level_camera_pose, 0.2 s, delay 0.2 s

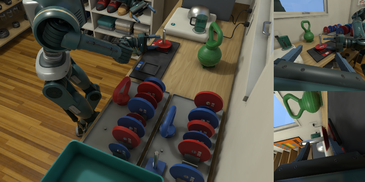R 128 804 1184, 98 4 18, -4 100 -1, 62. L 62 740 1376, 51 9 -86, -82 35 -45, 110. Base. Camera 1712, 0 72 69, 100 0 0
R532701546598504518496600499062 L516685594551509414418535455110 B500500500

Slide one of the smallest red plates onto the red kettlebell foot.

R523699537597519513483598489051 L515685594551509414418535455110
